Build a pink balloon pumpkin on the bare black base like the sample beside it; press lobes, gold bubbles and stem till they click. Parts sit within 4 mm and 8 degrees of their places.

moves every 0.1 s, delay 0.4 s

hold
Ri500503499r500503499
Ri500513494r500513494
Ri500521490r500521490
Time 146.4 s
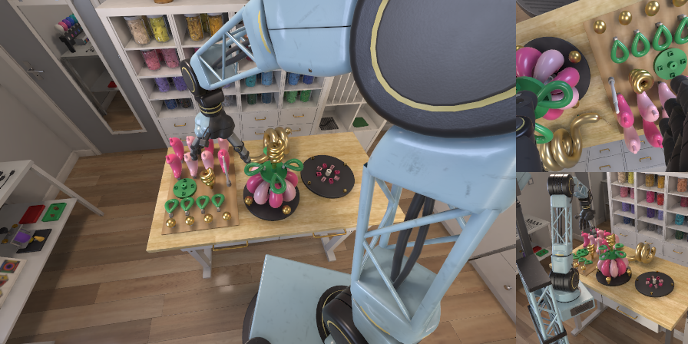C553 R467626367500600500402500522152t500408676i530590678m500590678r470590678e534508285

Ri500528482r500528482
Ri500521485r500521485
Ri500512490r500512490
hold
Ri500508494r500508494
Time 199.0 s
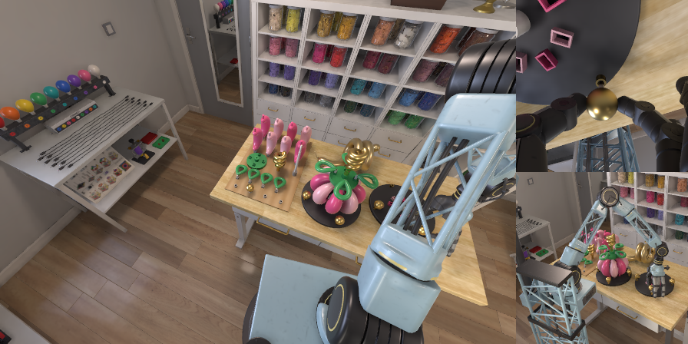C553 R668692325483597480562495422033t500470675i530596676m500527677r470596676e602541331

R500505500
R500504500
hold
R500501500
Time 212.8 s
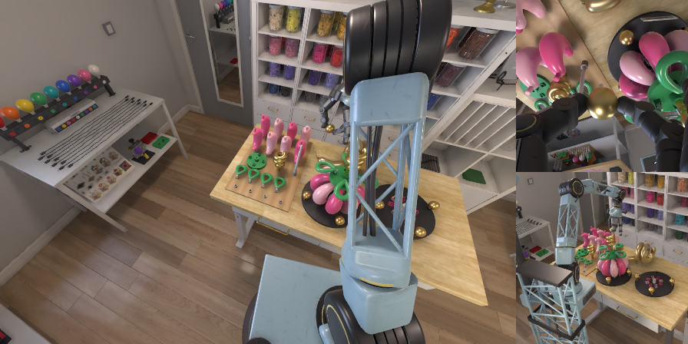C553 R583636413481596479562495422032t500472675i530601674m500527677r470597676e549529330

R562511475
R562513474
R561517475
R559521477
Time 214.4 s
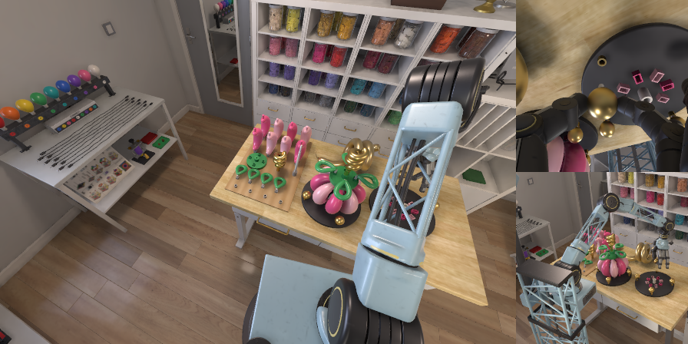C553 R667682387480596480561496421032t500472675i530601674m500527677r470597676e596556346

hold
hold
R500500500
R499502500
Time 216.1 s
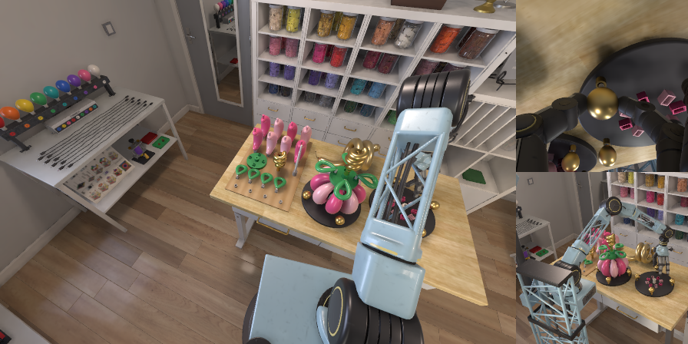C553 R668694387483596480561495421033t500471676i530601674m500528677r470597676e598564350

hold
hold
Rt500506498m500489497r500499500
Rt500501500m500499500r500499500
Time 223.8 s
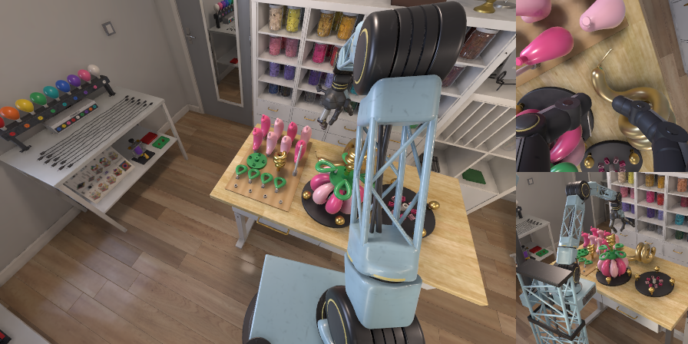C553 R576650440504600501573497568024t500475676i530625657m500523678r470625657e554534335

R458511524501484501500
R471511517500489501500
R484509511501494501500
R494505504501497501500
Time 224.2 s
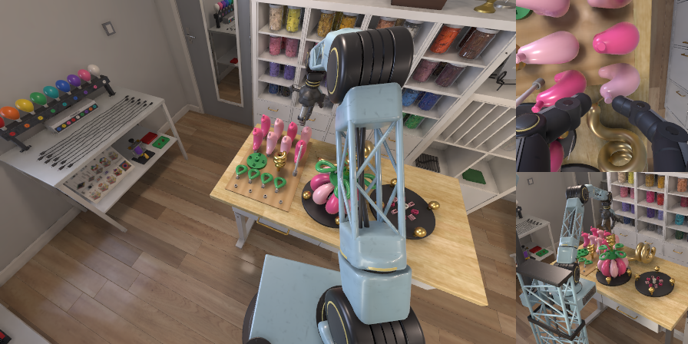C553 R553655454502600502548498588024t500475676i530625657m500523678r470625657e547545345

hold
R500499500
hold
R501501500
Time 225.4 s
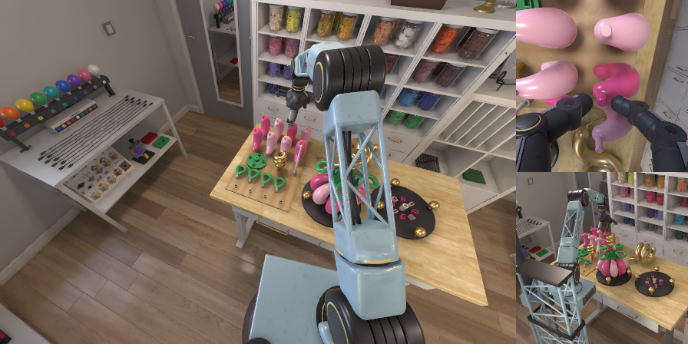C553 R544664459501600502538498592020t500477676i530625657m500520678r470625657e545551350

Rt500501500m500498499
Rt500507497i500497503m500488495r500497503
Rt500513494i500493506m500478489r500493506
Rt500518491m500471485
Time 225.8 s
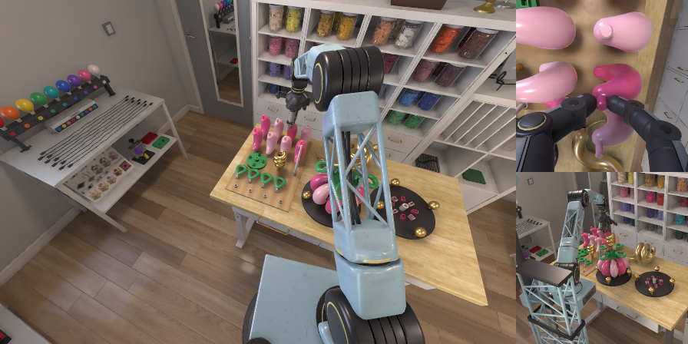C553 R544665459501600502538498592010t500483676i530625657m500515679r470625657e545552350

Ri500492506m500473486r500492506
Rt500517492i500492506m500472486r500492506
R500499500i500492506r500492506
R500494500i500492505r500492505
R500488500i500492505r500492505
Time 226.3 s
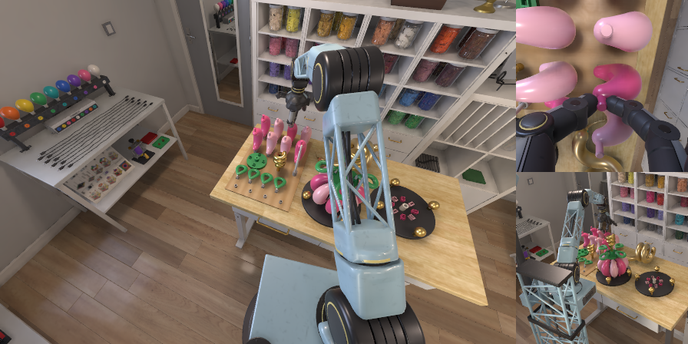C553 R544665459501600502538498592006t500484675i530619662m500513677r470619662e545552350

R501481499i500492505r500492505
R501475499i500492505r500492505
R502463498i500492504r500492504
R503451496
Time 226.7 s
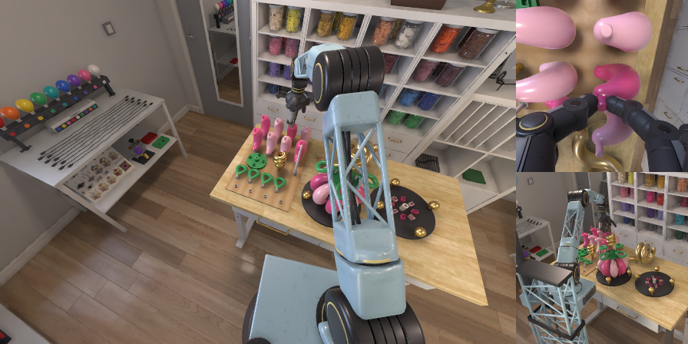C553 R544664459501600502538498592006t500484675i530609669m500513677r470609669e545551350

R506440491
R510438485i500496502r500496502
R517440478
R524446471
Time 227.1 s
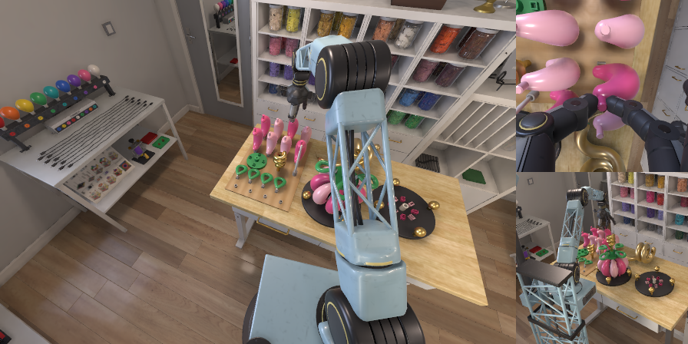C553 R545654459501600502538498592006t500484675i530601674m500513677r470601674e545548347

R533456463
R540466458
R547475458
R551480460
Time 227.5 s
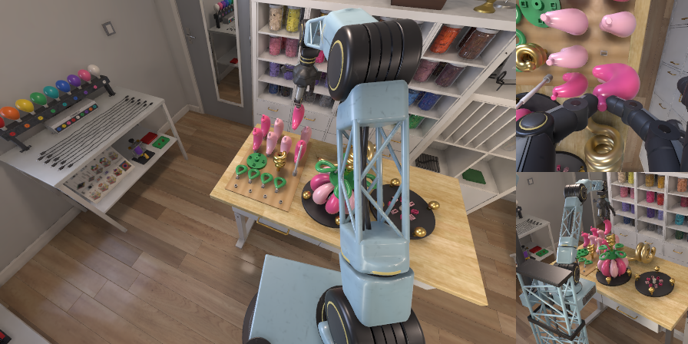C553 R550626452501600503538497592006t500484675i530595676m500513677r470595676e549533334

R555485463
R557488465500500499500
R558492466
R558495465
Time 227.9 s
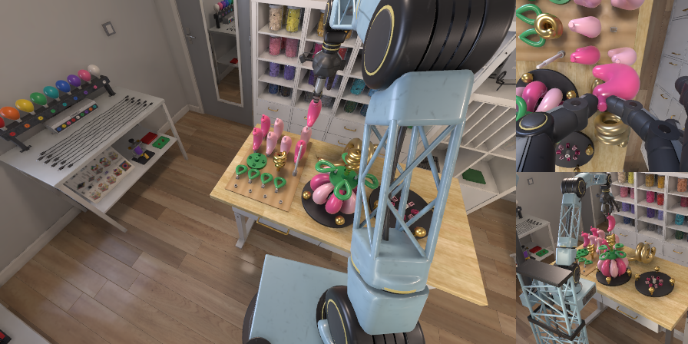C553 R565614437501600503538497592006t500484675i530595677m500513677r470595677e554523322

R558498465
R558499465
R558501464
R558503464
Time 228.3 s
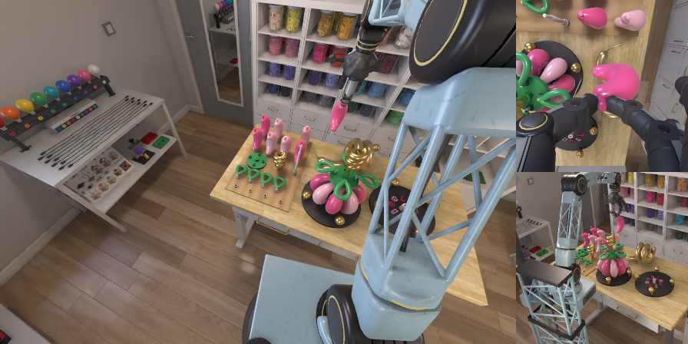C553 R591608421501600504538496592006t500484675i530595677m500513677r470595677e564514307

R558507466500500499500
R558510468
R557516469
R556522470
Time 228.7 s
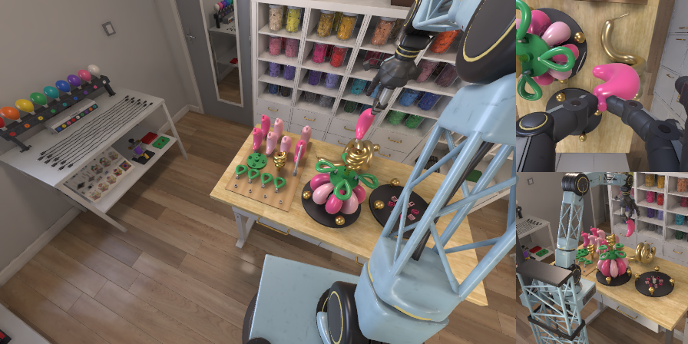C553 R612608408501600504538496592006t500484675i530595677m500513677r470595677e568512301

R552530471
R549536472501501499500
R544542472e517508508
R539546472
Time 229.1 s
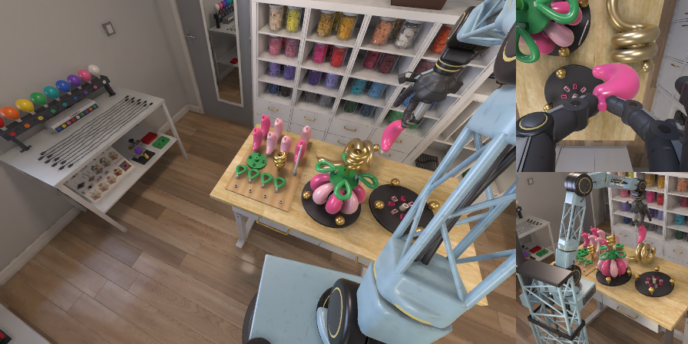C553 R639613393502600504538496592006t500484675i530595677m500513677r470595677e577512298

R534550472
R530551472
R523547473
R515540477
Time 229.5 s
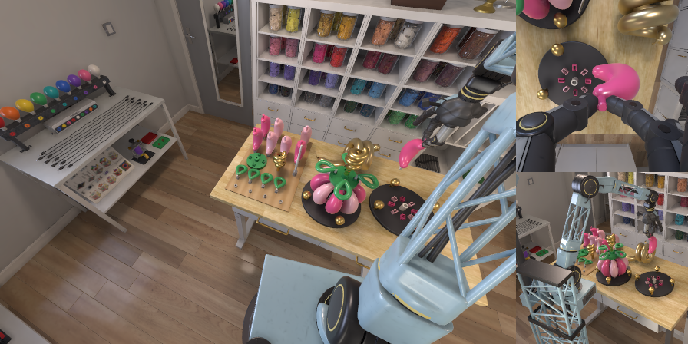C553 R657627383502600505539495592006t500484675i530595677m500513677r470595677e583514300

R507529483
R502518489
R499508494
hold
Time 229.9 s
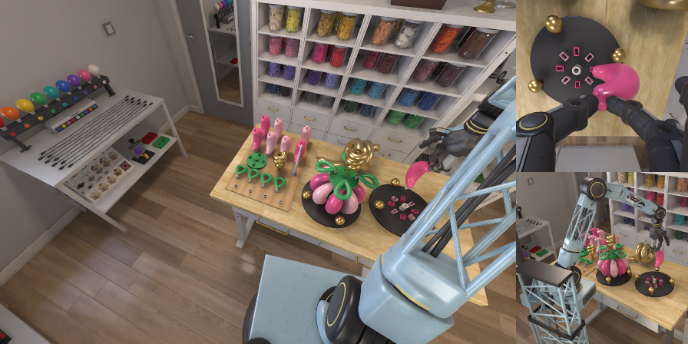C553 R670647371502600505539495592006t500484675i530595677m500513677r470595677e592519304

hold
hold
hold
R500501499501500500500
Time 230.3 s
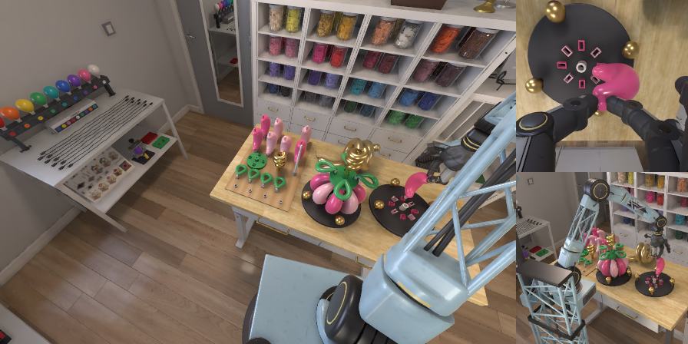C553 R672656366502600505539495592006t500484675i530595677m500513677r470595677e595520305

R500503499502501499500
R500504499502502499500
R500503499502502499500
R500503499
R500504500
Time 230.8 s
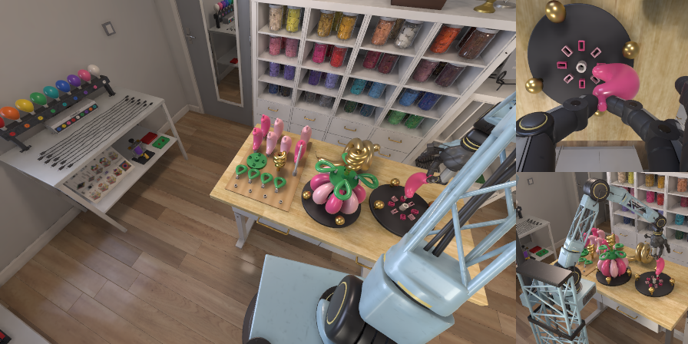C553 R672656366502600505539494592006t500484675i530595677m500513677r470595677e596520304

R500505500
R500506500
R500505500
R500505500
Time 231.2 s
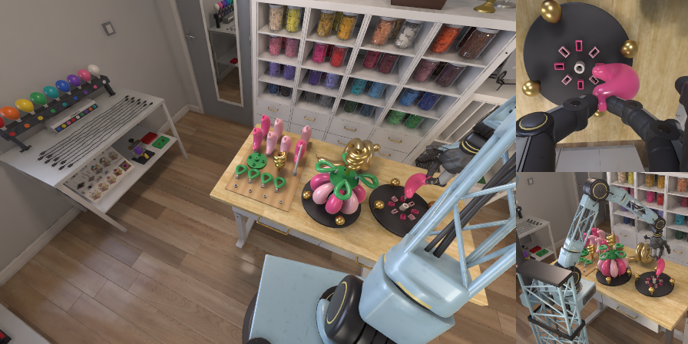C553 R672658365504600508541491591006t500484675i530595677m500513677r470595677e596520304

R500506500
R500506500
hold
R500501500
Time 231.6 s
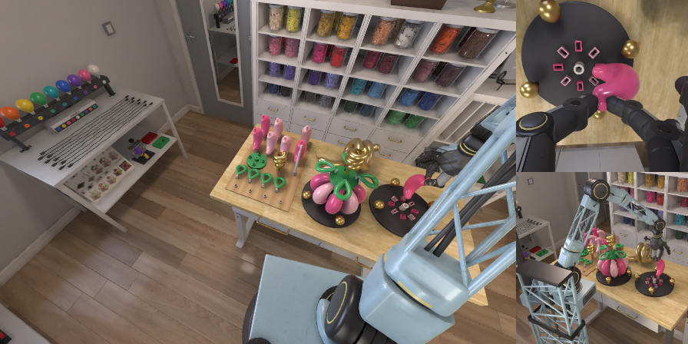C553 R672660365504600508541491591006t500484675i530595677m500513677r470595677e596520305

hold
hold
R500502500
R500505500
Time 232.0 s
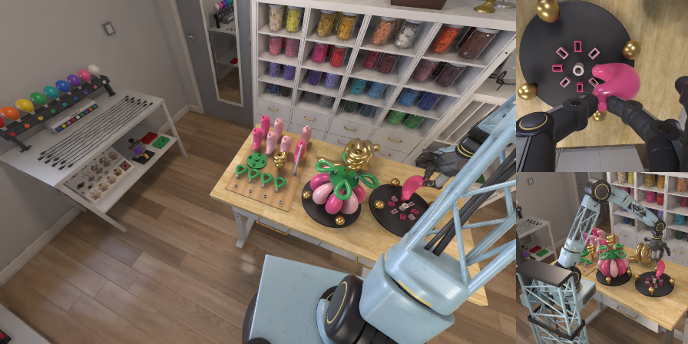C553 R672662365504600508541492591006t500484675i530595677m500513677r470595677e597521305

R500506500
R500508499
R500510499
R499513500
R500515500
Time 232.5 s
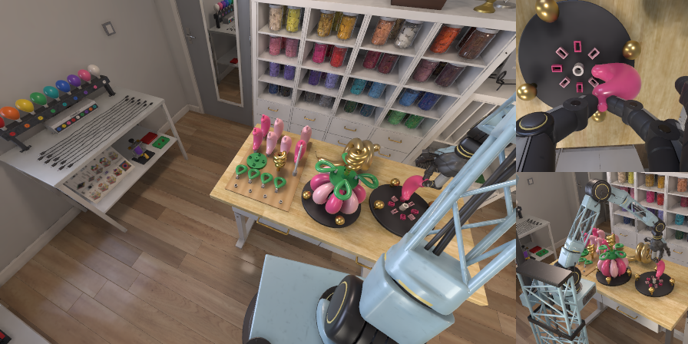C553 R672663366504600508541491591006t500484675i530595677m500514677r470595677e598521306

R500517499
hold
R499516499
hold
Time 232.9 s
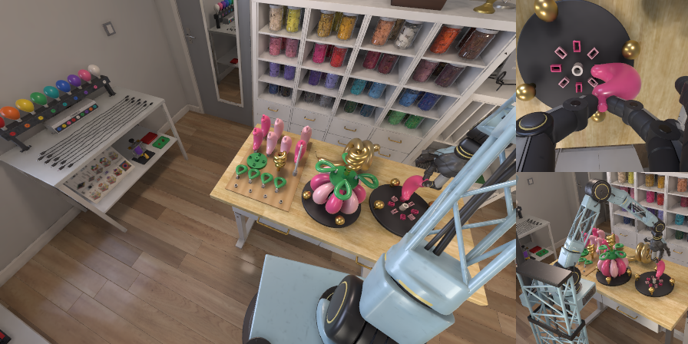C553 R672663366504600509541490591006t500484674i530595677m500514677r470595677e598521306

hold
R500511500t500508497m500485495
R500507500t500499500m500499500
R500503500m500500501
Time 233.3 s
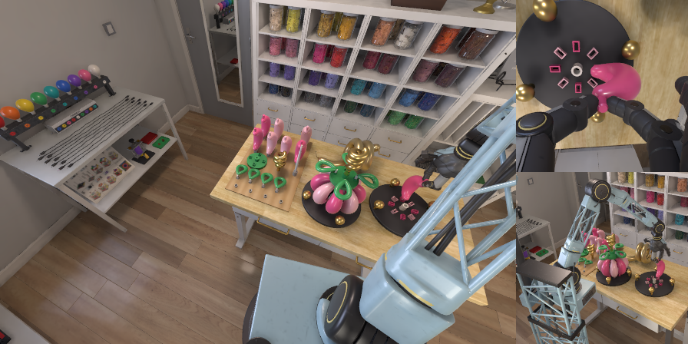C553 R673664366505599509541490591006t500485674i530595677m500514676r470595677e598521306

R500500499m500501500
Rt500499500
Rm500501500
R500500500t500496500m500503500
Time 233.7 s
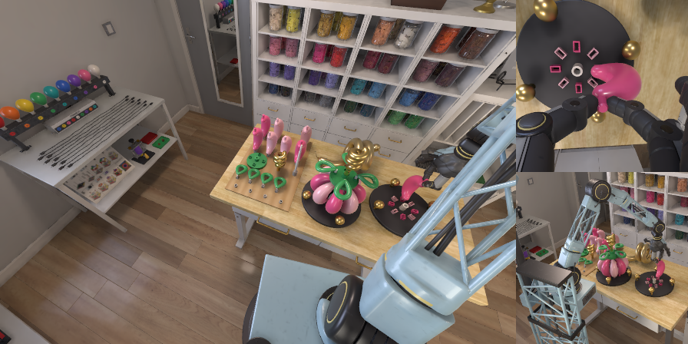C553 R672663366504600509541490591008t500484674i530595677m500515676r470595677e598521306

Rm500503500
R500499500
R500495500t500498500i500511494m500502500r500511494
R500489500t500497501i500517491m500502501r500517491
R499481501t500497501i500519489m500502501r500519489
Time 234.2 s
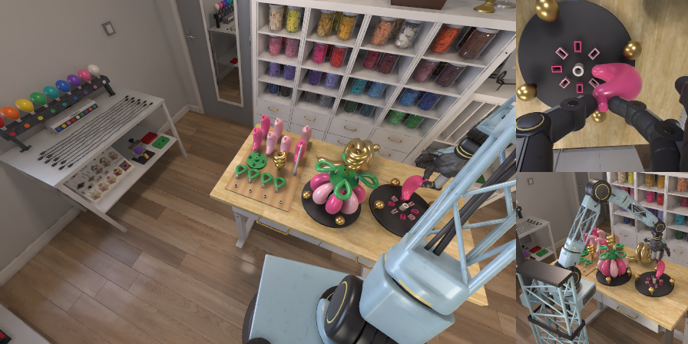C553 R672663365504600508541491591013t500481674i530595677m500518677r470595677e597521306

R496475503t500497501i500516489m500502501r500516489
R486467511i500512490m500502501r500512491
R476461520t500498501i500511491r500511491
R464460528499499501500
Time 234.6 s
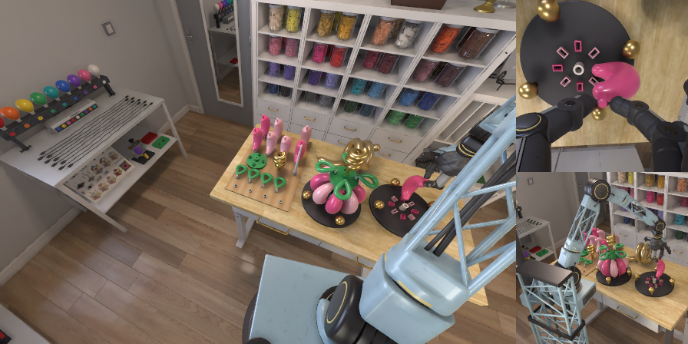C553 R672659365504600508541491591020t500478675i530609669m500521677r470609669e596520304

R457464534
R453471539
R450477541499500500500r500501499
R447485542499500501500
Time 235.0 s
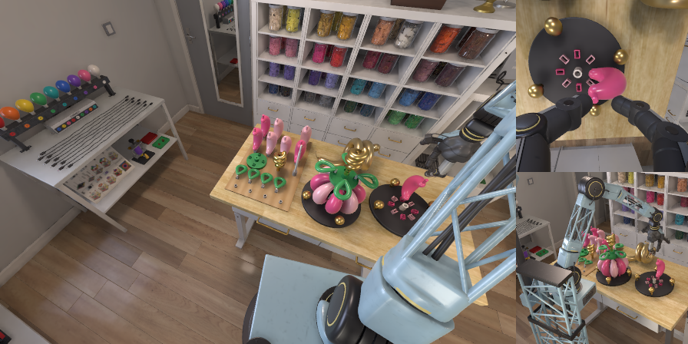C553 R665646371504600508541491591023t500476675i530622659m500522678r470622660e590516301

R447490543499499501500
R447496543499499501500
R446498543
R446499543499499501500
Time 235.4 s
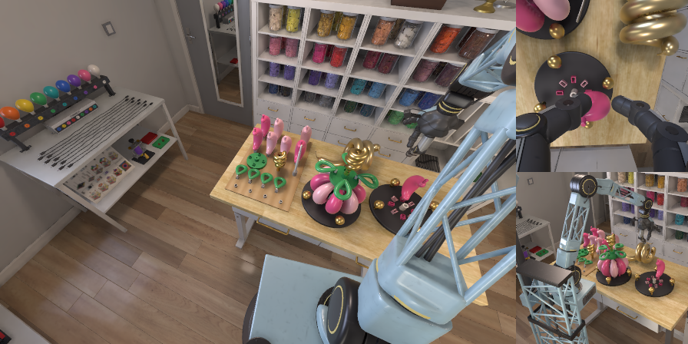C553 R645634387503600506540493591024t500475676i530624657m500522678r470624657e580513300

R446499543e482510524
R447501544
R446503544500499501500
R446505543499499501500
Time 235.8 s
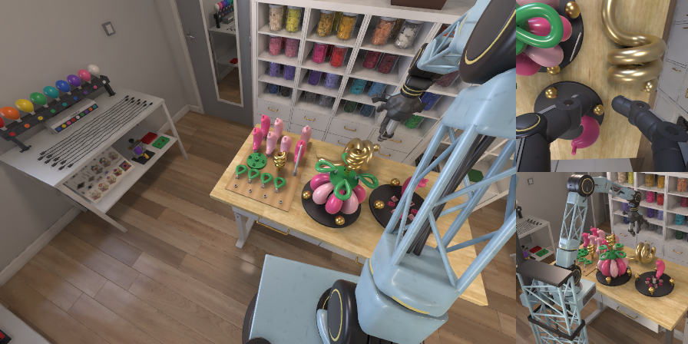C553 R622632405502600505540494592024t500475676i530624657m500522678r470625657e573515306

R448508543
R448515542
R449521541
R452528538500499501500
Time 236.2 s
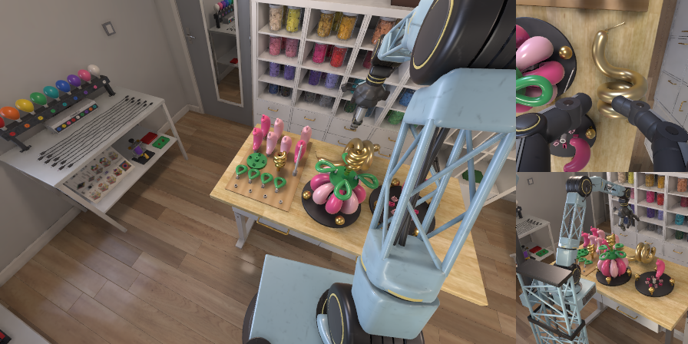C553 R600633423501600503539496592024t500475676i530624657m500522678r470625657e566520317

R456534536
R465538529
R473538522
R485530512
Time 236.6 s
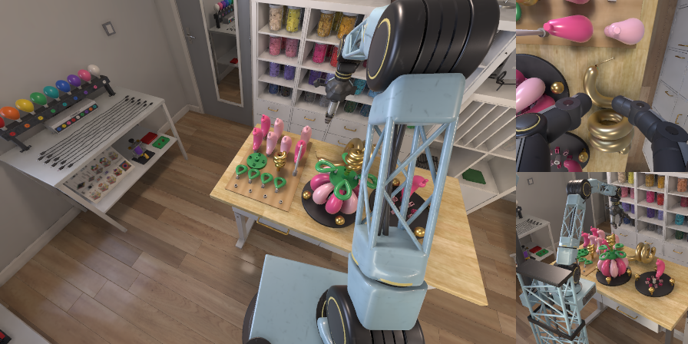C553 R576641442501600502538498592024t500475676i530624657m500522678r470625657e557532333

R494520505
R500509501
R501503499500500500500
hold
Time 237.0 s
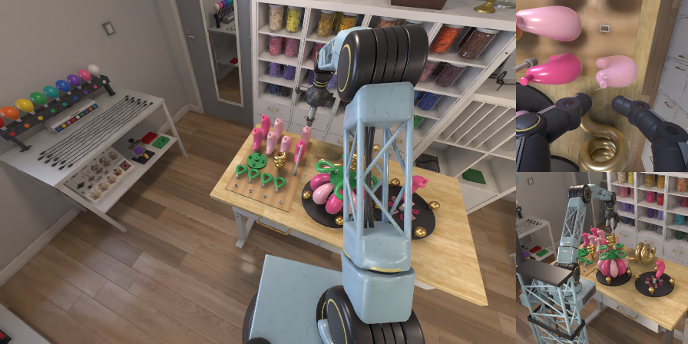C553 R563656451501600501538498593024t500475676i530624657m500522678r470625657e553543343

hold
R501506500
R501512500t500502500m500498500
R501516500t500505500m500495500
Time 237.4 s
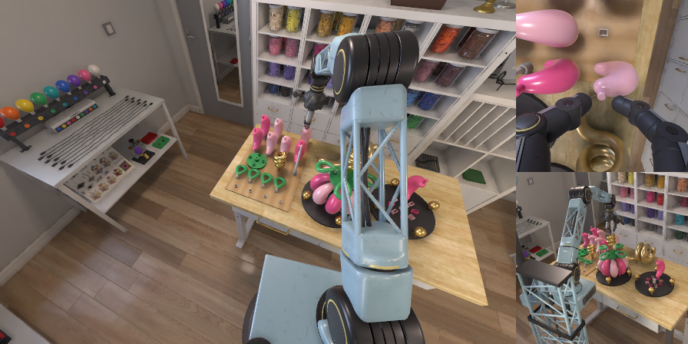C553 R563659452501600502538498593024t500475676i530624657m500522678r470625657e552544344

R500514500
R500508499t500505500m500495500
R500503500t500505500m500495500
Rt500505500m500495500
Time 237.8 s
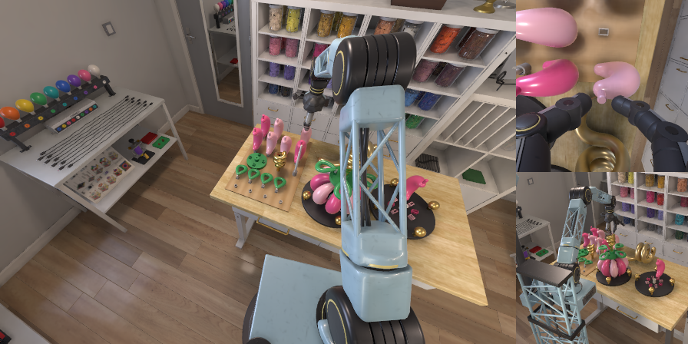C553 R563663452501600502538498593021t500477676i530624657m500521678r470625657e552545346

Rt500505500m500495500
Rt500503499m500495498
Rt500509496i500495504m500484493r500495505
Rt500516492i500493506m500474486r500493506
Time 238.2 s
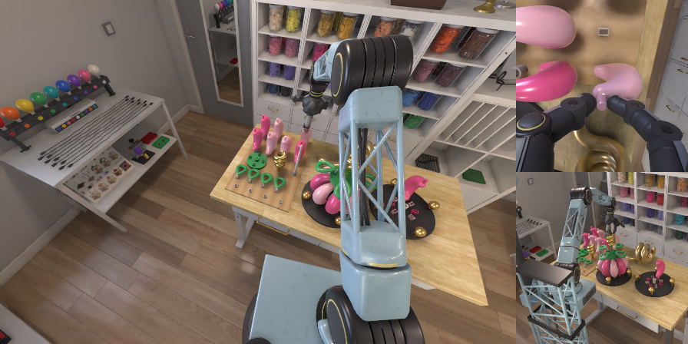C553 R563665452501600502538498593011t500481676i530624657m500516678r470625657e552546346

Rt500518491i500493506m500472485r500493506
Rt500518492i500492506m500472486r500492506
Ri500492506r500492506
R500499500i500492506r500492506
R500494500i500492505r500492505
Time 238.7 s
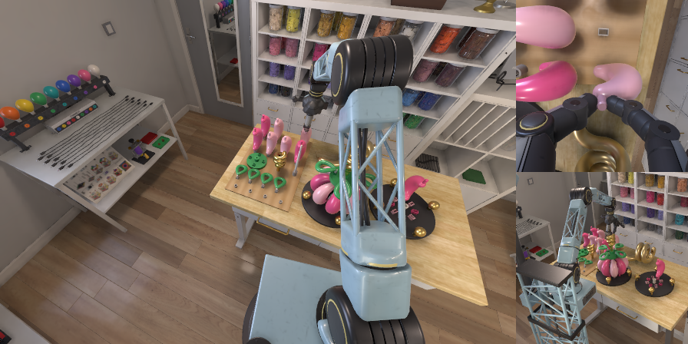C553 R563665452501600502538498593006t500484675i530620661m500513677r470620661e552546346

R501488499i500492505r500492505
R503480499500499501500i500492505r500492505
R507473498i500492505r500492505
R517463497500497500500
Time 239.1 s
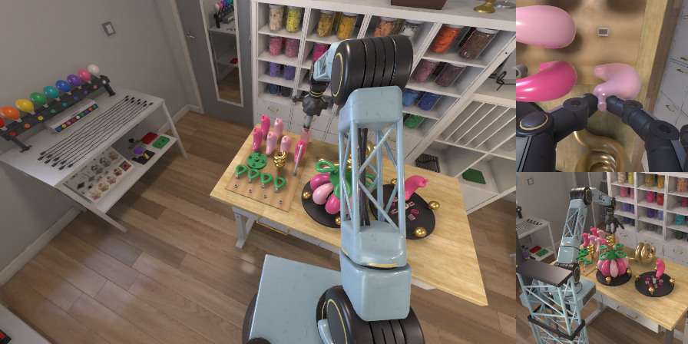C553 R563665452501600502538498593006t500484675i530612667m500513677r470612667e552546346

R526454494500495500500
R534446490500494500500
R539445485500493500500
R541446480500492499500
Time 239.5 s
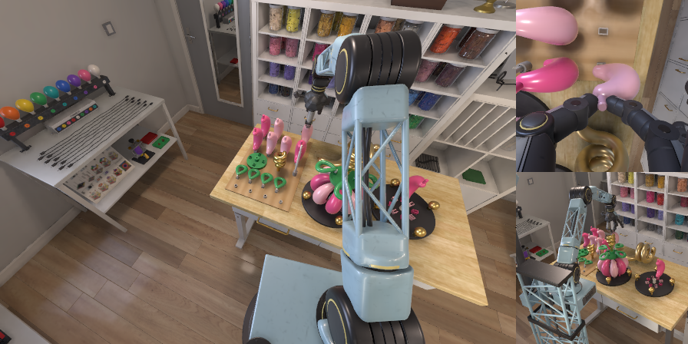C553 R565658451500600502537498593006t500484675i530603673m500513677r470603673e554543344

R541449475500492499500
R542455468500492500500
R544460462500491500500
R546467457500491500500e511475463
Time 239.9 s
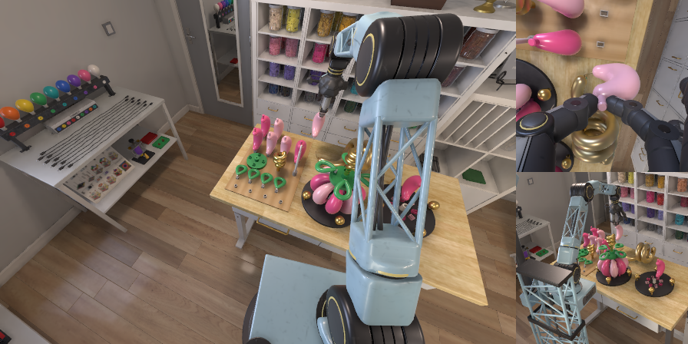C553 R578637448500600503529497596005t500484675i530599675m500513677r470600675e560535336

R546473454500491499500e510477463
R547481452500491499500e512480464
R549486451500491500500e513483465
R551493451500490500500
